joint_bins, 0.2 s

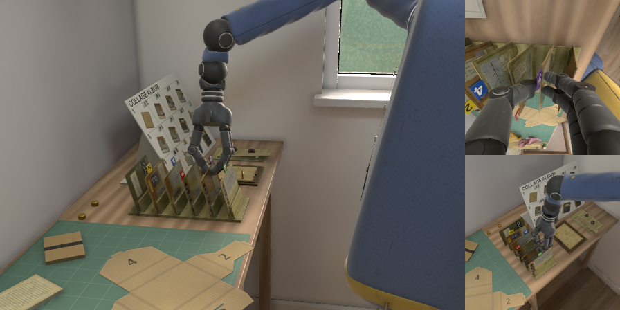R joints 112 48 -125 107 -58 24 -52, 704 -259 111, -14 30 -94, -93 -37 2, 1, tips 0 -13 177, 15 12 178, -15 11 178. Torso joints 671. Base. Camera -86 861 654, 51 -79 -35, -85 -53 -2

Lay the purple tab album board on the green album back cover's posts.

128 128 128 128 128 128 128 1 128 129 128 128 128 128 128 128 128 128 128 128 128
